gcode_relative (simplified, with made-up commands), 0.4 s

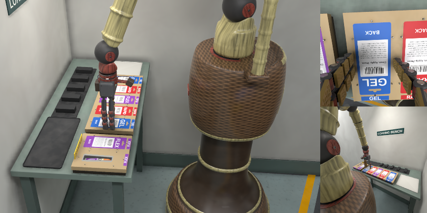R 512 229 52, 0 0 -100, -4 -100 1, 73. Camera 339 1397 871, -1 -84 -54, -100 -1 3

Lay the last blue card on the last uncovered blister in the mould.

G91 G1 X-8.3 Y-3.8 Z28.4 A-0.1 B0.1 C0.0 S112.8
